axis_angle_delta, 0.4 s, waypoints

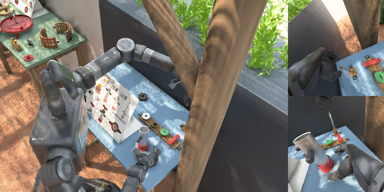R 362 89 39, -22 79 -58, 97 26 -1, 79, tips 15 0 125, 23 94 126, 6 94 126, -10 40 66, -22 40 59. L 601 251 216, -1 0 -100, -77 64 1, 32, tips 15 -23 124, 24 -70 125, 7 -70 125, -10 -40 66, -21 -39 60. Base. Camera 298 -715 1352, 3 68 -74, 100 -3 2

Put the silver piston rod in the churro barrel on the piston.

right position: -0.1 0.0 0.0; gripper: 7.9; thumb: 0.0 -0.1 0.0; index: 0.0 0.0 0.0; middle: 0.0 0.0 0.0; ring: 0.0 0.0 0.0; little: 0.0 0.0 -0.1
left position: 0.6 0.3 -5.4; rotation: 0.42 -0.88 0.21 0.4; gripper: 3.3; thumb: 0.0 0.0 0.0; index: 0.0 -0.1 0.0; middle: 0.0 0.0 0.1; ring: 0.0 0.0 0.0; little: 0.0 0.0 0.0
base: 0.0 0.0 0.0
